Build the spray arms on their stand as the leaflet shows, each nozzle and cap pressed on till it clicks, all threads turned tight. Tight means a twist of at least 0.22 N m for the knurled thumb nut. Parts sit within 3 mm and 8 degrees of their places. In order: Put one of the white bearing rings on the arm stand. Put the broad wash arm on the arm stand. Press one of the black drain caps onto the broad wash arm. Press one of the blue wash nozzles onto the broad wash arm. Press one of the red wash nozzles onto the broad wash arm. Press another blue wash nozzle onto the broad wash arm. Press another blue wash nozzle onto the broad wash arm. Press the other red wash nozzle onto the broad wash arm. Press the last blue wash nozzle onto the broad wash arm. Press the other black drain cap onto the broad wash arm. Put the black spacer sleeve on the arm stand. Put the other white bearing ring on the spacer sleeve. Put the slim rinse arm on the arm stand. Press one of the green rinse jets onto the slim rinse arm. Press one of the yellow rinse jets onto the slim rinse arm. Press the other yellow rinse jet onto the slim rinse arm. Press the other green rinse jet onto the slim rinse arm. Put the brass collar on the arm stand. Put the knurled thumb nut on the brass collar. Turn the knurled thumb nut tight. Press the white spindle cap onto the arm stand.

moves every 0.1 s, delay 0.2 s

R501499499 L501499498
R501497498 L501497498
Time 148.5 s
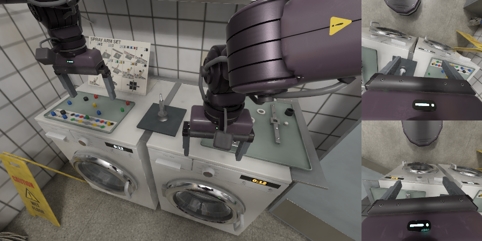C543 R519582309500600500401500511110e572484253 L436569351500600500401500511110e410500280

R501491498e499492502 L501491499e502492503
R501484499e499483503 L501483499e502483503
R501478499e499479502 L501476498e503478502
R501474498e499479499 L501473498e505478502
R501475498e499480500 L501475499e504479502
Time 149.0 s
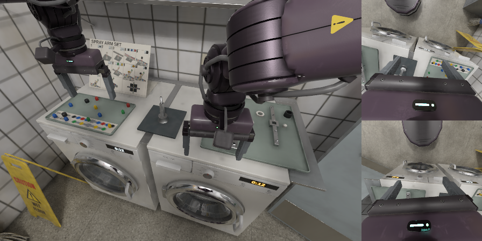C543 R519582309500600500401500511110e572485253 L436569351500600500401500511110e410501280

R501478499e499480502 L501478499e503480503
R501480499e499480503 L501480499e502480503
R501480499e499480502 L501479499e502480502
R501480499e499480502 L501479498e502480502
R501482499e499481503 L501482498e501481503
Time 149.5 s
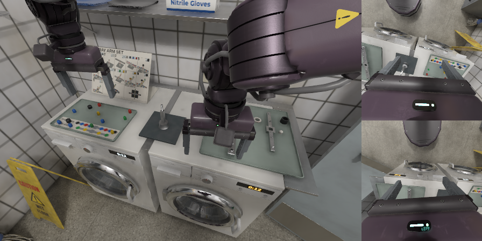C543 R519580309500600500401500511110e572485252 L436568351500600500401500511110e411500280

R501487498e498483506 L501488498e499485504
hold
hold
R501500499
hold
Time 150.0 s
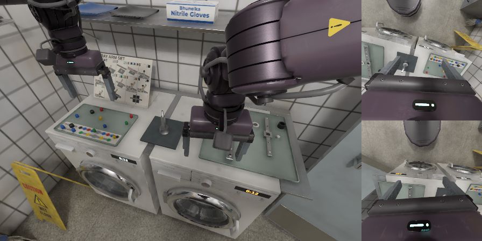C543 R519582309500600500401500511110e572484253 L436570351500600500401500511110e410500280

hold
R505502499499505501460e506504508
R510505501498510501460e513509515
R517510504498514501460e519514520
R523513507498517501500e521515519
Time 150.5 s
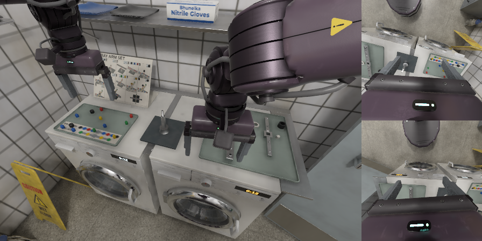C543 R521583309500600499401500516110e573484254 L436570351500600500401500511110e410500280

R527515507497518501460e523518519
R528516507497518501466e523518516
R528517507497517501500
R528517507497517501500e520517510
R528517508498518501500e524521511
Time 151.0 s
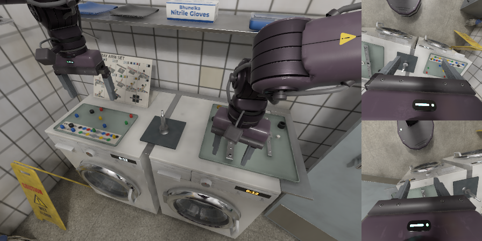C543 R533591313496600494411500547058e586493263 L436570351500600500401500511110e410500280

R528517508498518502500e523521508
R528517509498518502500e524523507
R528517509498518502500e526528507
R528516508498518503500e526531505
R527516508498518503500e525531503
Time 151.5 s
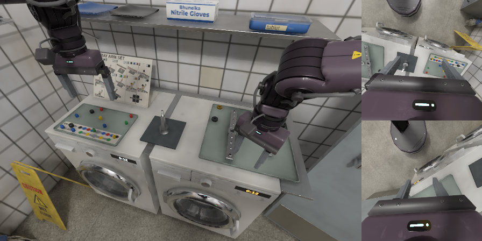C543 R548601319490599491432500574058e599504267 L436570351500600500401500511110e410500280

R527516508499517502500e520526501
R527517508499517502500e517524499
R527517509499518503500e516524497
R527517510499518503500e514521496
R527517510499518503500e512520496
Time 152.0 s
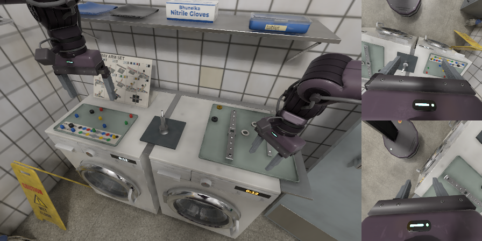C543 R563610324482598492461500592058e612519267 L436570351500600500401500511110e410500280

R527516509500518503500e513523495
R527516509500518503500e511521495
R527517509500518503500e508517496 L500499498
R526517510500517503500e508519496
R526516510501517503500e508520495
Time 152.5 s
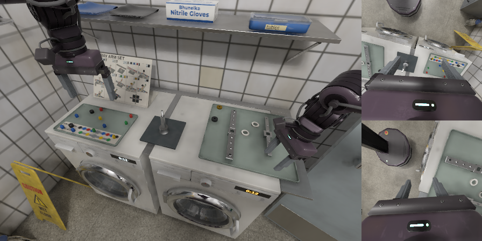C543 R578620330474596498495500600058e620531263 L436569351500600500401500511110e409500280

R527517510501518503500
R528516510501518503500
R527516510501518503500
R527516510502518503500
R527516510502518502500
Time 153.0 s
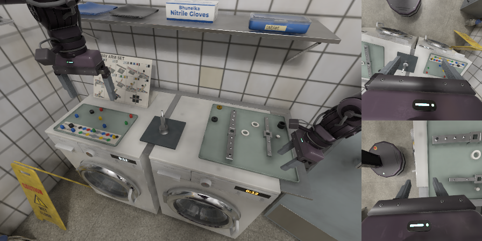C543 R594630336469595509529500596058e624541258 L436570351500600500401500511110e409500280

R527516511502518502500
R527516511502518503500
R528516511502518503500
R528516511503517502500
R528516510503518502500
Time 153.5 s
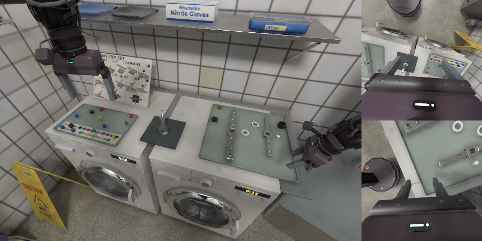C543 R609640343469592522560501580058e626547256 L436570351500600500401500511110e409500280

R528516510503518502500
R528515510503518501500
R528516510503518501500
R528516511504518502500
R527514510504518501500
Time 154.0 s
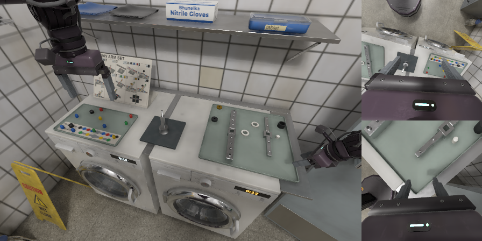C543 R625649349476590536583500555058e626553256 L436570351500600500401500511110e409500280

R523512508503517501500
R517509506503515501500
R511505504503512500500
R505502501
hold
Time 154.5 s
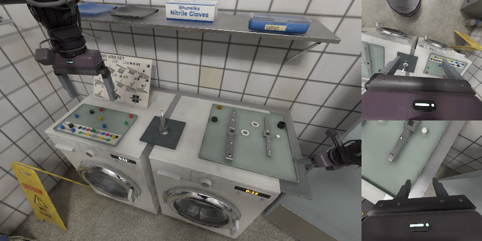C543 R638657354486587547596500527058e626559257 L436570351500600500401500511110e409500280

hold
hold
R499498499500501500500
hold
B505505501
B514513503
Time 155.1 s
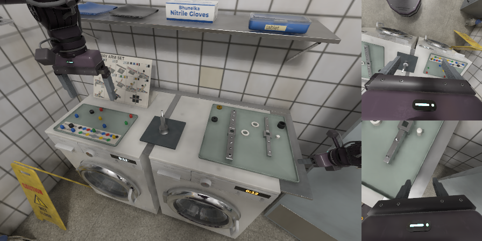C543 R639657355488587548597500523058e626560257 L436570351500600500401500511110e409500280

R497499501 B523523505
B531531506
B537537508
B541541509
B543542509
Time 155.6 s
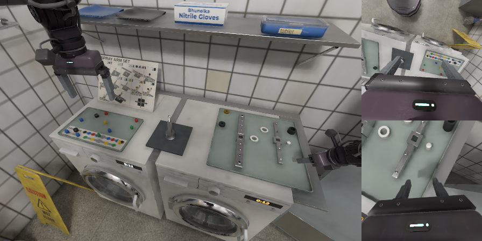C543 R638657356488587548597500524058e626560256 L435570352500600500401500511110e410500279

B542542508
B539539508
B534534508
B528527506
B520520504
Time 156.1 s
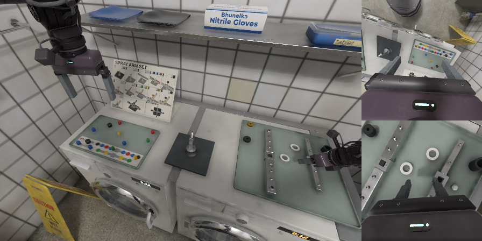C543 R639657354488587548597500523058e628560253 L436570350500600500401500511110e412500277

B511511502
hold
hold
hold
hold
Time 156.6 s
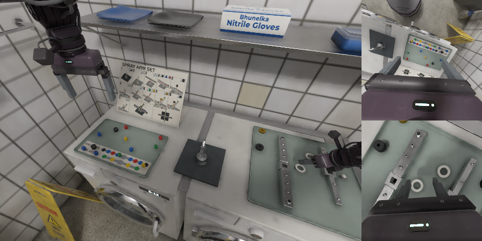C544 R640657353489587548597500523058e628559254 L437569349500600500401500511110e410499277

hold
hold
hold
hold
hold
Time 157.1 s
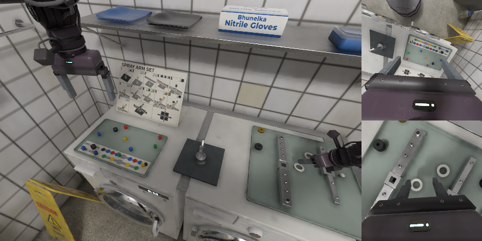C544 R640657354489587548597500523058e628559254 L436570350500600500401500511110e410500277

hold
R494502498
R488505496
R489510494
R492514494
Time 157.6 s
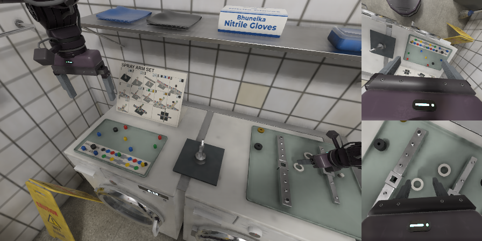C543 R638657353488587548597500523058e627559254 L436570350500600500401500511110e410500278

R495517497
R498518499
R500513499
R501508498
R501503498
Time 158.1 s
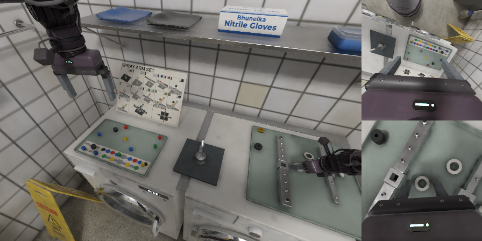C543 R634666352488587548597500523058e627562255 L437570350500600500401500511110e410500278

hold
R501501498500500500460
R501501498500500500460
R501501498500500500460
R501501498500500500460
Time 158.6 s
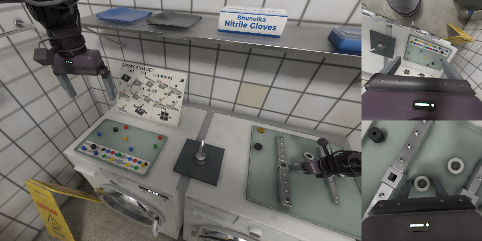C543 R635667352488587548597500523058e626563256 L437570350500600500401500511110e410500278

R501501499500500500460
hold
R501500499
R499492499
R494481500
R481472501
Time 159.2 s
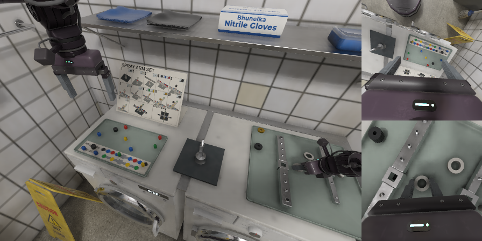C543 R634666352488587548597500523041e626563256 L437570350500600500401500511110e410500278

R468468502
R460467503
R458469503
R456471504
R455474504
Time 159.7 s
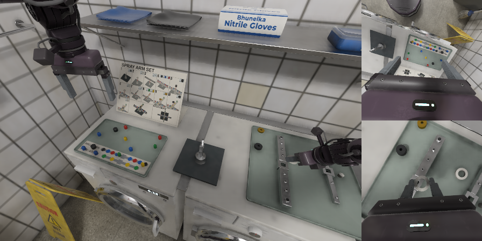C543 R619651354489587549597500523041e629558251 L436570350500600500401500511110e410500278

R454476504e495492516
R453479503e493492521
R451481504
R450484503
R450485504
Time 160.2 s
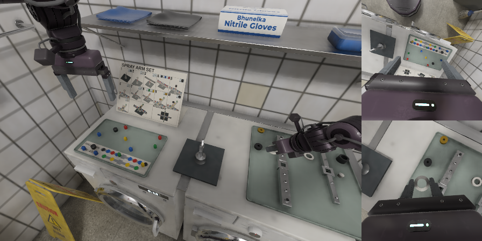C543 R593637356489587549597500523041e628553254 L437570350500600500401500511110e410499278

R450487504
R449488504
R448490504e476495536
R449490504e473493537
R449491503e470495537
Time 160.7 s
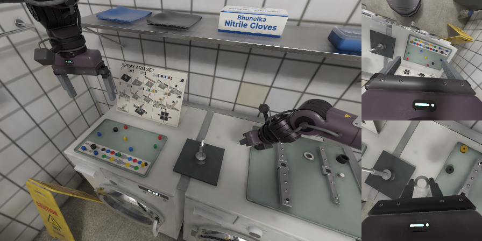C543 R565630359488587548597500523041e622552267 L437570350500600500401500511110e410499278

R449491504e467496535
R449493504
R451493504
R455496503
R470502501
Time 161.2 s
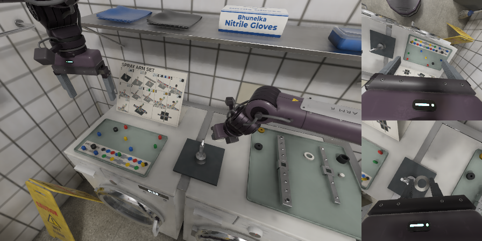C543 R536625362488587548597500523041e607548284 L437569350500600500401500511110e410499278

R485506499
R496504499
R501501498501499501500
R502500498
R501500498500500500500
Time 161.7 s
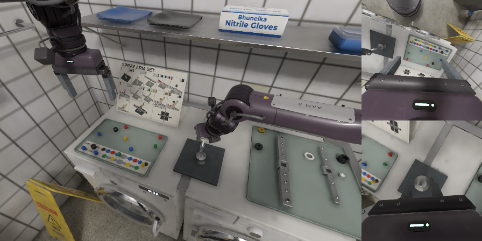C543 R525626363488587548597500523041e596549292 L437569350500600500401500511110e411499278

hold
R500499499
R500500499
R499502498
R498505498
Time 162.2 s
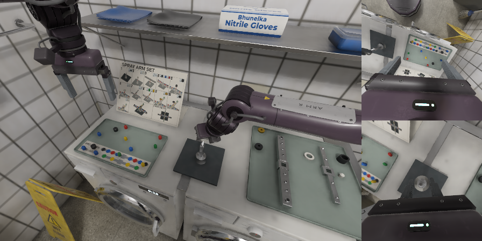C543 R525626363488587549597500524041e597549291 L437569350500600500401500511110e411499278

R498512498
R500518498
R501519498
R501515499
R501511499
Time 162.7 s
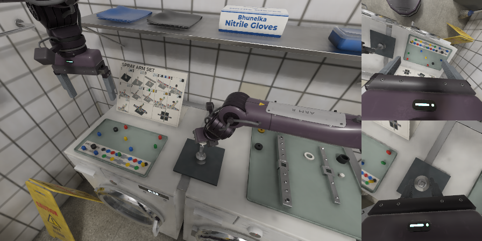C543 R523633363488587548597500524041e596552292 L437569350500600500401500511110e411499278

R501508498
R501507498
R501506498
R501504498
hold
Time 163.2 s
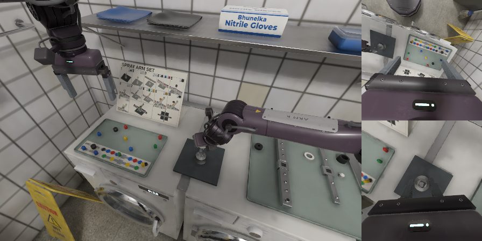C543 R523638363488587549597500524041e595555293 L437569350500600500401500511110e411499278

hold
hold
R501510499
R501522500
R500528500
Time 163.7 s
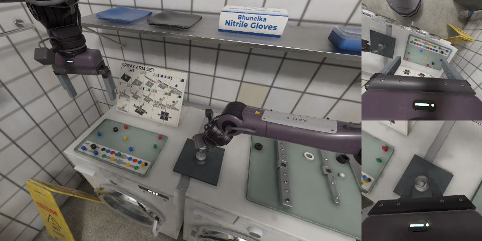C543 R523639363488587548597500524041e595556293 L437569350500600500401500511110e411499278

R500527500
R501527499e489512504
R501525499
R501516499
R501506499500500500515
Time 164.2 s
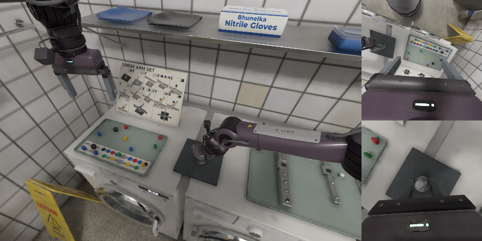C543 R523654363488587549597500524040e593562293 L437569350500600500401500511110e411499278

R501501499
hold
hold
hold
hold
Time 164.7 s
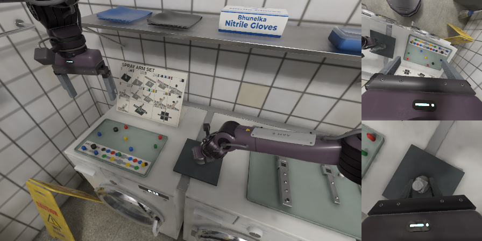C543 R523657363488587548597500524041e592564294 L437569350500600500401500511110e411499278

R501500498
hold
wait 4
R501499498
R502499497
hold
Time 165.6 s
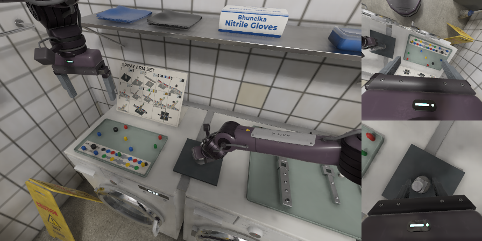C543 R523658363488587548597500524055e592564293 L437569350500600500401500511110e411499278

hold
hold
R504496489
R508492479
R520486473498503500500
R533482471496505499493
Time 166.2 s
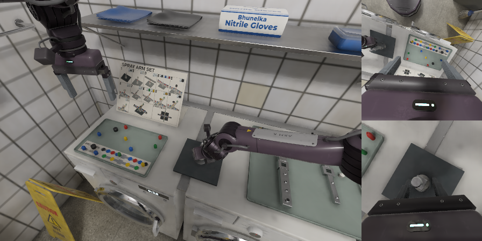C543 R524657361488587548597500524055e594564292 L437569350500600500401500511110e411499277

R542480478494507499500
R547482487492509499500
R550485492491510499500
R552489494491509499500e515487488
R554494495491509499500
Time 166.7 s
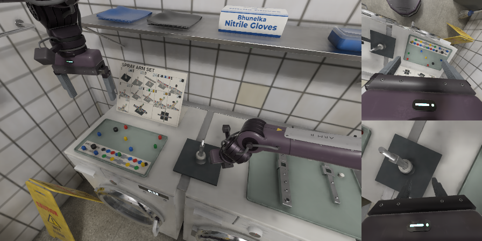C543 R542648350494590542599500514048e607558284 L437569350500600500401500511110e410499278

R554499494491510499500
R554503494492510500500
R553506495492509500500
R553509494492509500500
R552510494492509501500
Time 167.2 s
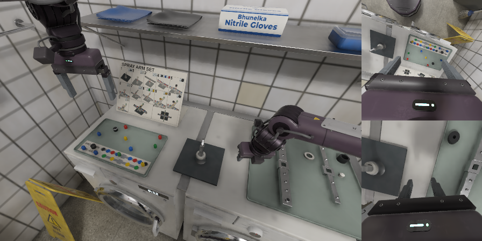C543 R570645347501596527600500496048e617553274 L437569350500600500401500511110e411499278

R551511494492509501500
R550512494492509501500e496502506
R548513494492509502500e493502510
R543513495492509502500
R529514495493508501500
